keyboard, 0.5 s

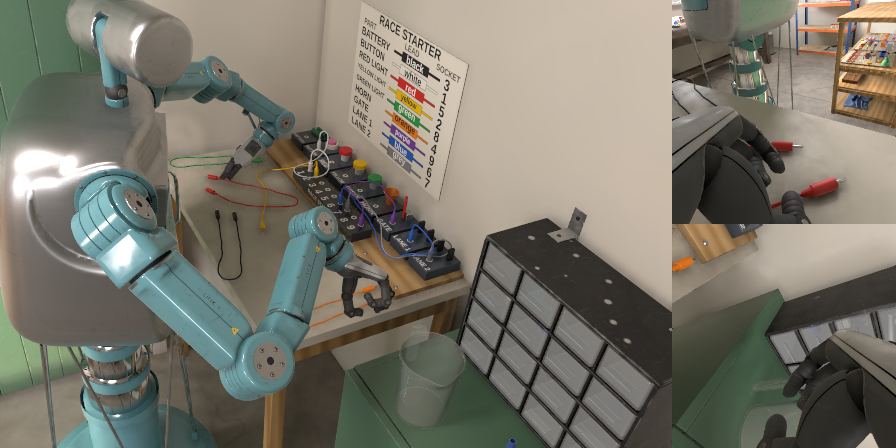R 144 860 918, 16 91 -39, 93 0 38, 12, tips 18 28 107, 17 66 108, 6 44 75. L -229 969 1581, -58 81 12, 20 0 98, 12, tips 18 -28 106, 17 -66 107, 6 -43 74. Base. Camera 994, 5 58 82, 100 -9 0

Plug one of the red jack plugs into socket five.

L> a29 f21 w5 e1
